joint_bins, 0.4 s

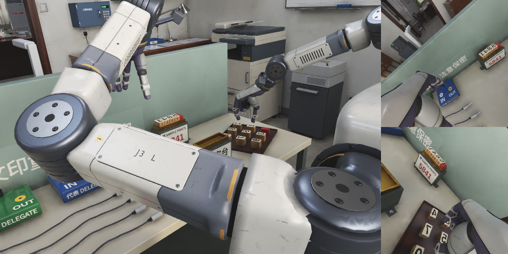R joints -53 131 32 90 108 -28 13, 635 -335 873, -1 0 -100, 96 28 -1, 27, tips 15 18 124, 15 76 125, 6 44 74, -10 40 66, -21 39 60. L joints 99 30 -65 88 66 -99 52, 618 126 1092, 0 0 -100, -100 0 0, 96, tips 15 12 123, 21 -106 124, 4 -106 125, -13 -107 122, -28 -104 102. Torso joints 570. Camera -29 481 1295, 71 -58 -40, -65 -76 -5

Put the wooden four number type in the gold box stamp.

83 159 149 78 169 134 86 71 128 128 128 128 128 128 128 128 128 128 128 128 128 128 128 128 128 128 129 128 128 129 255 128 128 128 128 128 128 128 128 128 128 128 128 128 128 128 129
